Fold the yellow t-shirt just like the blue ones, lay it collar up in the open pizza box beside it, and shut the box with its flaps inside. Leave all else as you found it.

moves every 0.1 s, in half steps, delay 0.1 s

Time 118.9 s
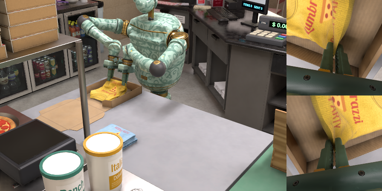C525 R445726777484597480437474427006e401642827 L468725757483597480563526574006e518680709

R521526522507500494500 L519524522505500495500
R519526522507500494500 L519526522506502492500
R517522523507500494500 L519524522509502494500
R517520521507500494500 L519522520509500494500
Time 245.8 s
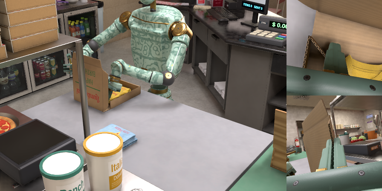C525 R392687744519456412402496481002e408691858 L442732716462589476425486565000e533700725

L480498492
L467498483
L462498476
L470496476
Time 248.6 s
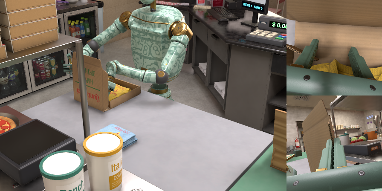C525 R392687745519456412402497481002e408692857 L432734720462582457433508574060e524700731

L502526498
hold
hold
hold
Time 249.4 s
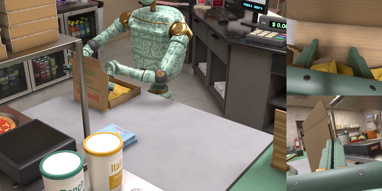C525 R392687744519457412402496481002e407691858 L431734718465584459433508574060e521698730

L472490477511500493500
L477500479510500492500
L484508483
L493512489
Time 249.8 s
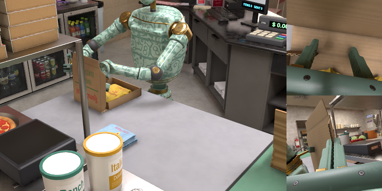C525 R392687744519457412402497480002e407691858 L426734714470589465433506574060e515693731

L505510503497500503500
L511510512495500505500
R500498500498500500500 L519510520494502510500
L524510525492502510500
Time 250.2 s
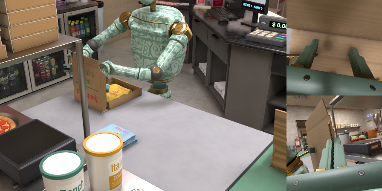C525 R392687745519457412402497480002e407691858 L427734716466586462433507574060e517696731

L524512523494500510500
L519512520496500509500
L514512515
L510512510
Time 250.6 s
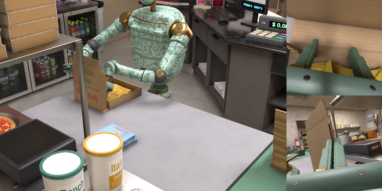C525 R392687745519457412402497480002e407691858 L431734720462582458434508574060e522700731

hold
hold
hold
hold
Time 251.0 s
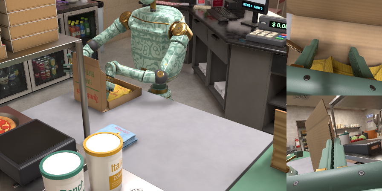C525 R392687745519457412402497480002e407691858 L431735721462582458433507574060e523700731

L504508499497498497500
L504510499492498492500e490494502
L504508499492500490500
L504506499492500492500
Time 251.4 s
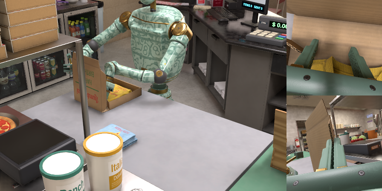C525 R392687744519457412402497480002e407691858 L432736720467582454434514573060e521699732

R500498500
L502502500
L502502500500500500500
hold
R500498500498500500506
R502498500500504502500
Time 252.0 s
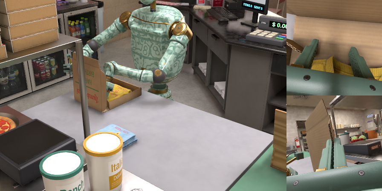C525 R392687744519457412402497480002e407691858 L432736720469582452434517573060e520699732

R502498500504508501500
R502500500513516501500
R502502500519522502500
R504504501525524503506
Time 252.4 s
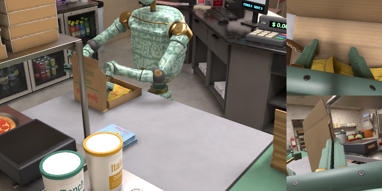C525 R393687744512462408401498488003e408693863 L432736720468582452434517573060e520699732

R504504501527524502500
R504502499527524500500
R504502499526524498500
R504504499528522498500
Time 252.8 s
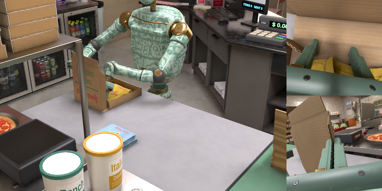C525 R393688744495479402400499505003e412697869 L432736720468582452434517573060e520699732

R504504499528522496500
R502504498528522496500
R502504498527522494500
R502504500529522492500
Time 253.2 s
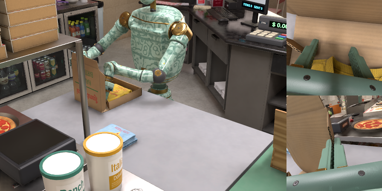C525 R394688744480499402402499520003e418704866 L432736720468582452434517573060e520699732

R504504499531520491500
R502504500531518491500
R502504500530518489500
R502504500530518487500
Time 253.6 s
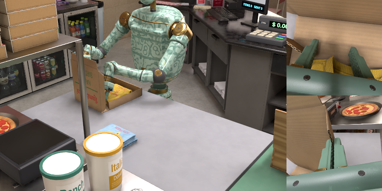C525 R394689744467521408406501534003e420706859 L432736720468582452434517573060e520699732

R504504501530516487500
R504504501530516487500
R504504501528516486500
R504502499526516486500
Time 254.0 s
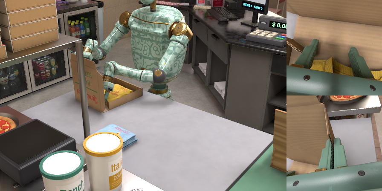C525 R395690744460542419411502545003e420705849 L432736720468582452434517573060e520699732

R504502499522514489500e495482452
R502502500516510490500
R502502502511506493500
hold
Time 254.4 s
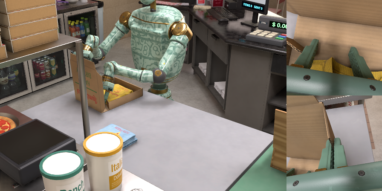C525 R395691744457555429415502553003e420702841 L432736720468582452434517573060e520699732

hold
hold
R500500500502500500490 L500506498500498498500
L500508498498500498500
